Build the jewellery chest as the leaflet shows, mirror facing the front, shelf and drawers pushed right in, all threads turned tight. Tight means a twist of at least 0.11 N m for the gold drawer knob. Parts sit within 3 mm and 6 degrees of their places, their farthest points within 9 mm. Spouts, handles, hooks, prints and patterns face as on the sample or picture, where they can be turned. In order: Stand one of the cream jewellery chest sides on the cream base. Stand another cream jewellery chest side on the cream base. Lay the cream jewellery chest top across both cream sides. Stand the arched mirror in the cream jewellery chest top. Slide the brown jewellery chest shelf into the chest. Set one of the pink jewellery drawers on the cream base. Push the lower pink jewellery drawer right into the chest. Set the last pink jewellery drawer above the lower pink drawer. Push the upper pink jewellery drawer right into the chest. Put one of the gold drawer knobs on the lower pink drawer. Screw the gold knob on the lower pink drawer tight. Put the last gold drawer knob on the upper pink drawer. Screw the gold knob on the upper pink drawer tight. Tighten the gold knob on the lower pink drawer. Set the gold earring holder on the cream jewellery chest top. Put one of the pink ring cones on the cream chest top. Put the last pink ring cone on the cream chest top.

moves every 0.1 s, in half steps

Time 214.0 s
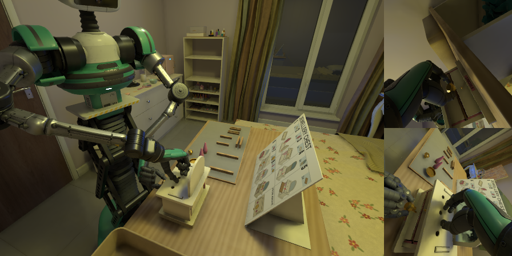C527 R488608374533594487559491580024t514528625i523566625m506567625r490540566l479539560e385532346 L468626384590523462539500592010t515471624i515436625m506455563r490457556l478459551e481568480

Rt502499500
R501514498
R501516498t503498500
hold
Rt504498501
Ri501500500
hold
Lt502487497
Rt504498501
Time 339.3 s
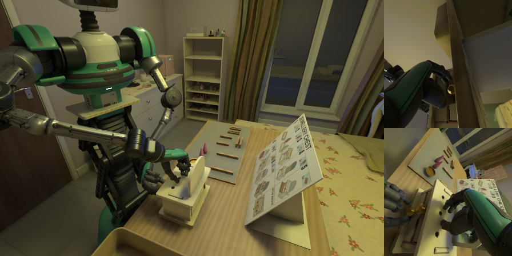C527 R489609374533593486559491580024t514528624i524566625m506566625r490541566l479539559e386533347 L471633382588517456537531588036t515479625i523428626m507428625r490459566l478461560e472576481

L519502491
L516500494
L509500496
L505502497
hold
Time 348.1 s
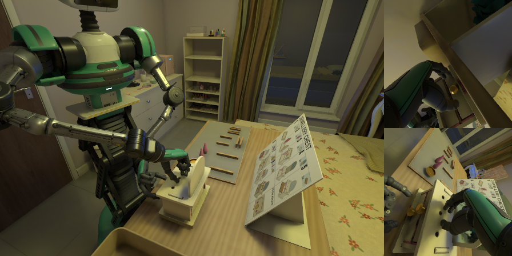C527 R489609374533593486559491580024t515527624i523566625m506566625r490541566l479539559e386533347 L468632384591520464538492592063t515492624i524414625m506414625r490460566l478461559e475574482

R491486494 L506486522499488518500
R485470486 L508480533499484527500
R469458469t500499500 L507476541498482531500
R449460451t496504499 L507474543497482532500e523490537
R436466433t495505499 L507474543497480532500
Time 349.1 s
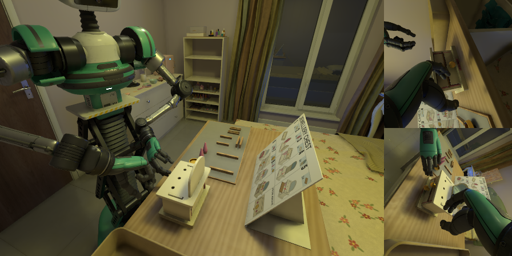C527 R462596344537592485555491583024t515527625i523566625m506566625r490541566l479539559e358528343 L474623405574566490507507600063t515492624i524414625m506414625r490460566l478461559e484570502

R453490437495496495500 L531484538497482532500
R470494459497496497500 L532484536497482534500
R485498479 L534484536499482535500e524470542
L536486537499480535500e522468541
L538488535499480533500e519468543
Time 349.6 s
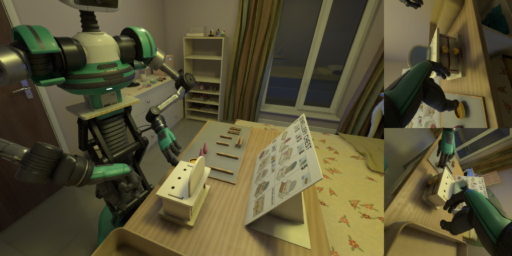C527 R457595337539591485553491584024t515527625i523566625m506566625r490541566l479539559e352528344 L481620414552586499488508599063t515492624i524414625m507414625r490460566l478461559e490563514

L537490531497482532500e516468542
L545494525497482532500
L549500518497482534500
L552504514499480535500
L552508514499482533500
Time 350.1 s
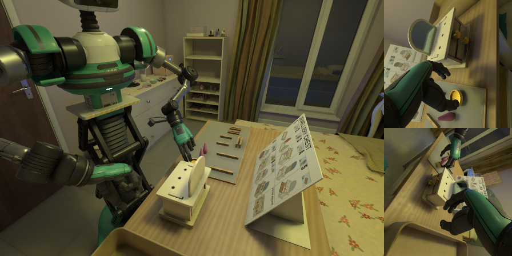C527 R457595337539591484553491584024t515527625i523566625m506566625r490541566l479539559e352528344 L491620420524597504470504595063t515492624i524414625m507414625r490460566l478461559e493556523

L547516517498484529500
L545524518498488522500
L532528519498492514500
L523526515498496506500
L510516509499498502500
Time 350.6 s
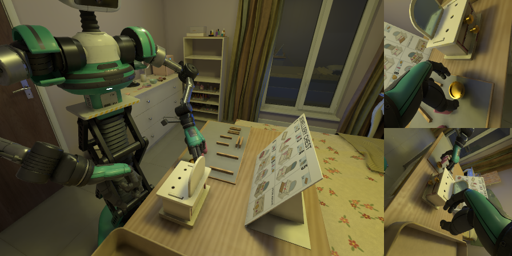C527 R457595337539591484553491584024t515527625i523566625m506566625r490541566l479539559e352528344 L500626424509599504463500593063t515492624i524414625m507414625r490460566l478461559e494552526

L503506503
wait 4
L499500502
L499498504
hold
hold
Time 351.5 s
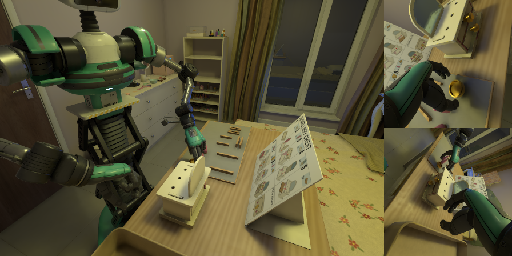C527 R457595337539591484553491584024t515527625i523566625m506566625r490541566l479539559e352528344 L500626425509599504462500593063t515492624i524414625m507414625r490460566l478461559e494552527

hold
L499508498
L499518496
L499524498
L501526498
L501520498
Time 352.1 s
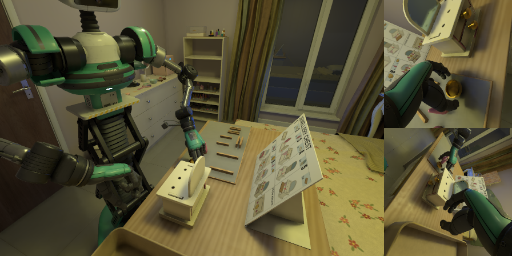C527 R457595337539591484553491584024t515527625i523566625m506566625r490541566l479539559e352528344 L499631424509599504462500593063t515492624i524414625m507414625r490460566l478461559e493554526

L500514500
hold
hold
hold
Lt500495500i500506500m500505500
hold
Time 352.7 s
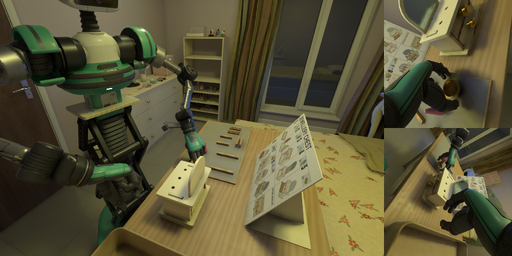C527 R457595337539591484553491584024t515527625i523566625m506566625r490541566l479539559e352528344 L499633424509599504462500593061t515491624i523416625m507415625r490460566l478461559e492555525

Li500506500m500505500
Lt500496500i500505500m500505500
Lt500496500i500505500m500505500
Lt500496500i500505500m500505500
Lt500496500i500504500m500505500
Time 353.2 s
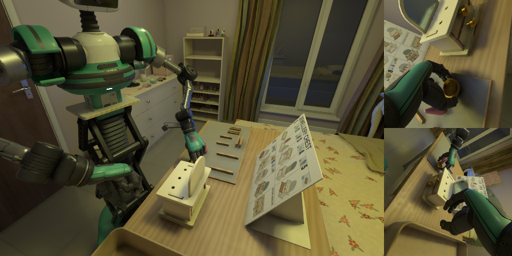C527 R457595337539591484553491584024t515527625i523566625m506566625r490541566l479539559e352528344 L499633424509599504462500593046t515485625i523425625m506424625r490460566l478461559e492555525

Lt500501500i500504500m500505500
Li500499500m500502500
Lt500493499i500501500m500502499r500500499
Lt501484498i500504500m500504499r500500497l501500497
Lt501480497i499508499m500507498
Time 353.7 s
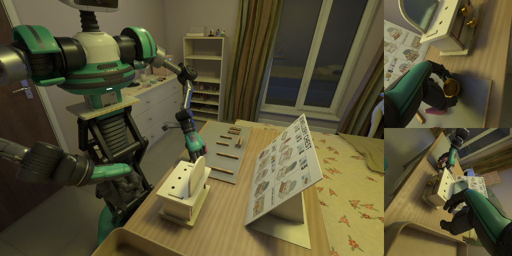C527 R457595337539591484553491584024t515527625i523566625m506566625r490541566l479539559e352528344 L499633424509599504462500593042t515483624i524426625m507426625r490460564l479461558e492555525

Lt501483497r500500497
Lt501482497i499510498m499510497r500500497l501500498
Lr500500497l501500498
Lr500500497l500500498
Lr500500497l500500498
hold
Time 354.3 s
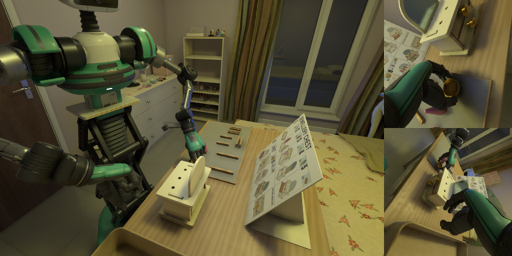C527 R457595337539591484553491584024t515527625i523566625m506566625r490541566l479539559e352528344 L499633424509599504462500593041t515483624i524426625m506427625r490460559l479461554e492555525

Lr500499498l500499498
L500498500
L500494500
L500482500t501487498i499507499m500506499r499499499l500499499
L500466500501502498500
L497446495500506500500t500486498r500499499l500499499
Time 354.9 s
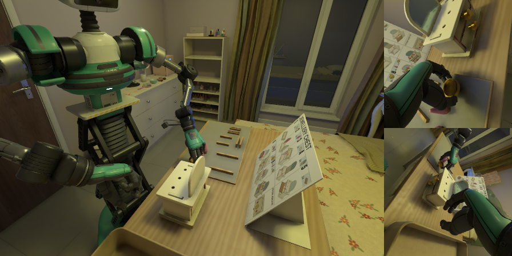C527 R457595337539591484553491584024t515527625i523566625m506566625r490541566l479539559e352528344 L500629424510599504463500593042t515483624i523426625m506426626r490459557l478459552e493554526

L494430486500514500500t500485498i499508499m500508498r500499499e520466501
L490420476500522500500r500498499
L485420465500532500500
L478428452502538501500
L475438441500540500500
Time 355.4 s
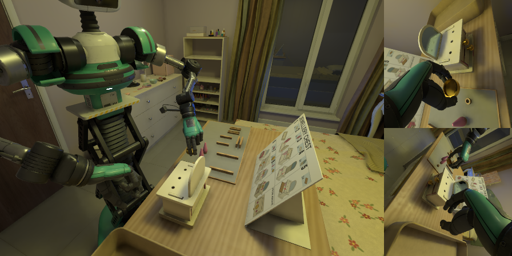C527 R457595337539591484553491584024t515527625i523566625m506566625r490541566l479539559e352528344 L496611417511599502484500599042t515483625i523427626m506427626r490457556l478458551e498546523

L471452432500542500500
L473468424499542502500
L473484416499540502500t501484497
L476494413500540500500t501482496i499509498m500508497
L479500411500538500500t501481496m500509497
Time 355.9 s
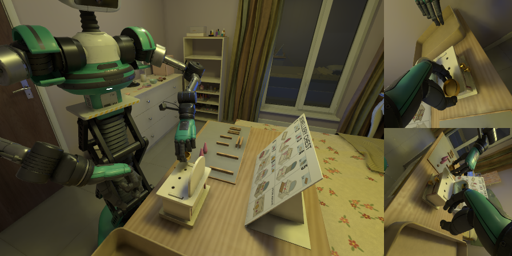C527 R457595337539591484553492584024t515527625i523566625m506566625r490541566l479539559e352528344 L489603395510599498524500597041t515483624i523427626m506427625r490457556l478458551e502546505

L481500412500534500500e495498405
L481502416498524499500e489498412
L484506429498514499500
L487512451
L493508471
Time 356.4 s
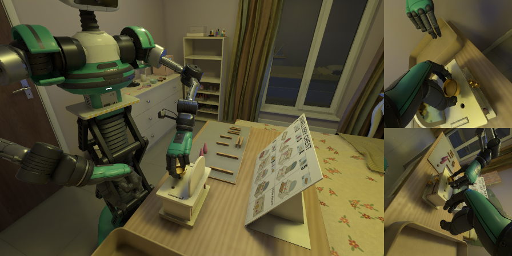C527 R457595337539591484553491584024t515527625i523566625m506566625r490541566l479539559e352527344 L485605377509599496538500592041t515483624i523427625m506427625r490457556l478458551e499547485

L498504485t501484497i500508498m500507498
Lt501487498i500507498m500506498
Li500507499
Lt501486498i499507499
Lt501484497i499508499m500507498
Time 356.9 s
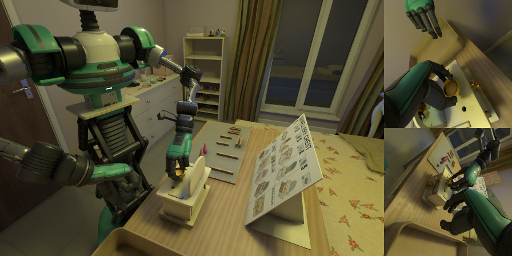C527 R457595337539591484553491584024t515527625i523566625m506566625r490541566l479539559e352527344 L485606376510599496538500592042t515483624i524426625m506427625r490457556l478458551e498547483

Lt501481497i499509498m500509498
Re495514503
Re492528506
Re494536509 Lt501484498i499508499m500507498
Re493534511 Lt501487498i499507499m500506498
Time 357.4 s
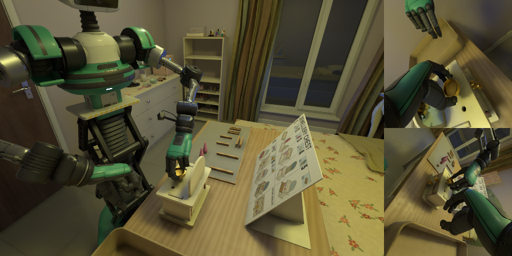C527 R457594337539591484553491584024t515527625i523566625m506566625r490541566l479539559e351532345 L485606376510599496538500592041t515483625i524427625m506427625r490457556l478458551e498548483

Re495534511
Re495536511
Re497538512
Re498540514
Re500542516
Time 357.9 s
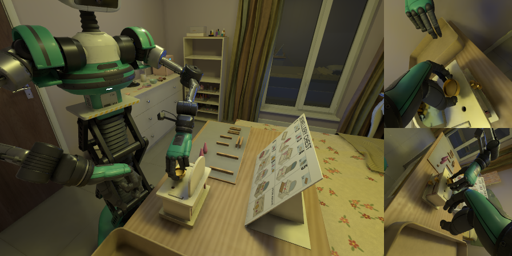C527 R457594337539591484553492584024t515527625i523566625m506566625r490541566l479539559e350541348 L485606376510599496538500592042t515483625i524427625m506427625r490457556l478458551e498548483

Re501544519
R500500500500502500500e502546521
Re506548524
Re511552528
Re511542522
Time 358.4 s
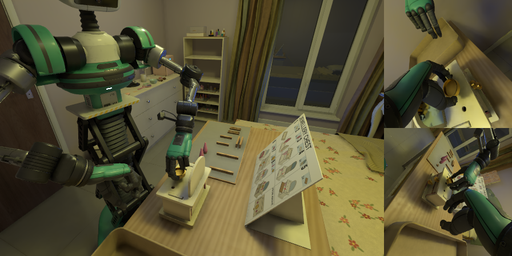C527 R457594337539591484554491584024t515527625i523566625m506566625r490541566l479539559e351553354 L485606376510599496538500592042t515483625i524427625m506427625r490457556l478458551e498547483

R500500500500500500500
hold
hold
hold
L499502502
L499504502
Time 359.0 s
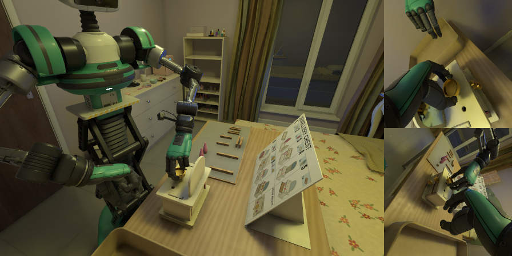C527 R457594337539591484553491584024t515527625i523566625m506566625r490541566l479539559e352556355 L485606376510599496538500592042t515483625i524427625m506427625r490457556l478458551e498548483

L501508502
L501510502
L499512502
L499512502
L499508502
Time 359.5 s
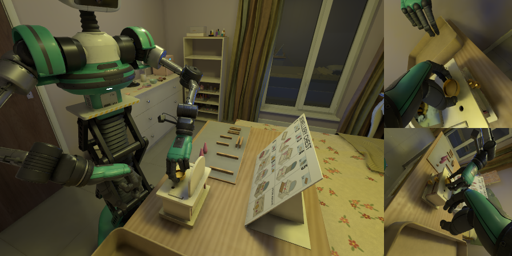C527 R457594337539591484553491584024t515527625i523566625m506566625r490541566l479539559e352556355 L485609376510599496538500592042t515483625i524427625m506427625r490457556l478458551e498549483

L500504500
L500504500t502486498
Lt502484497i499508498m500507498
Lt502482497i499509498m500508498
Lt502481496
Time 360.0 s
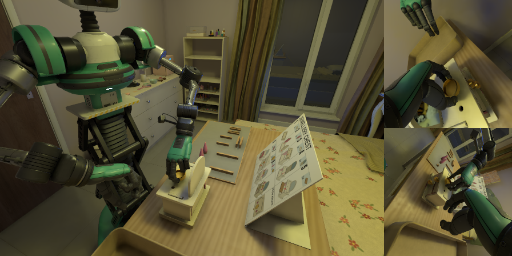C527 R457594337539591484553491584024t515527625i523566625m506566625r490541566l479539559e352556355 L485609376510599496538500592041t515483624i524427625m506427625r490457556l478458551e498549483

Lt501486498i499507499m500506499
Lt500495500i500502500m500502500
Lt500501500i500499500m500499500
Lt500501500i500499500m500499500
Lt500502500i500498500m500498500
